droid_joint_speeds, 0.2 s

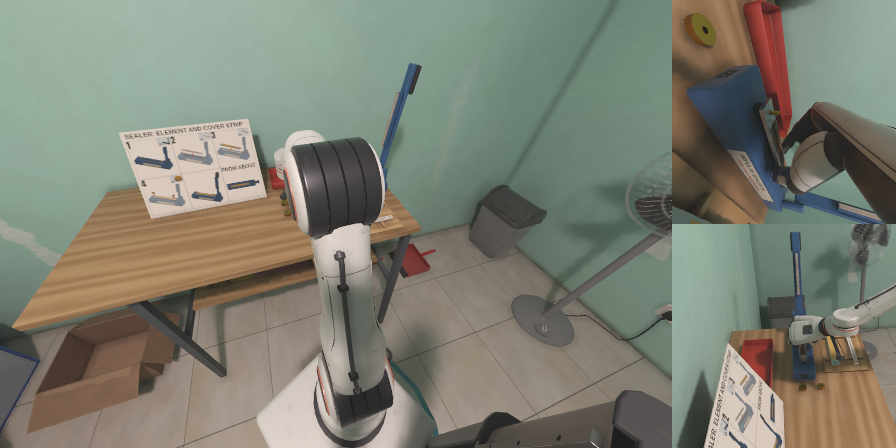R joints 24 13 106 -88 44 28, 568 -421 71, -28 -69 -67, 91 -41 4, 12, tips 22 42 176, 22 87 178, 9 64 89, -14 60 80, -31 59 72. Torso joints 344. Base. Camera 2 99 566, 54 -49 -68, -68 -73 0

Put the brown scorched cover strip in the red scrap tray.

[0.00, -0.09, -0.12, 0.23, 0.07, -0.34, 1.00, 0.000, 0.000, 0.000, 0.000, 0.000, 0.000, 0.000, 0.000, 0.000, 0.000, 0.000, 0.000, 0.000, 0.000, 0.000, 0.000, 0.000, 0.000, 0.00]
